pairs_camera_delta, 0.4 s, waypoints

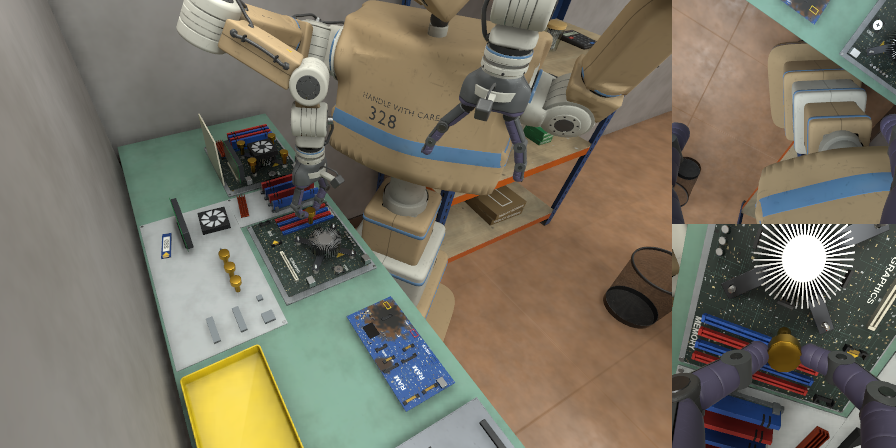R -59 -34 912, -4 71 71, -67 51 -55, 19, tips 0 -18 145, 0 18 146. L 220 -104 631, -3 70 71, -89 -34 30, 126, tips 0 75 146, 0 -74 147. Base. Camera 719, 3 -70 -71

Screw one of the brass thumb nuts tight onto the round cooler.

R: position x=+55 y=+1 z=+20 rotation rx=+0.8 ry=-11.2 rz=-12.0 grip=-15 thumb thumb_x=+0 thumb_y=+12 thumb_z=-5 index index_x=+0 index_y=-17 index_z=-7 | L: position x=+1 y=+0 z=+0 rotation rx=+0.0 ry=-0.1 rz=+0.1 | base forward=+0 left=+0 turn_left=+0.0
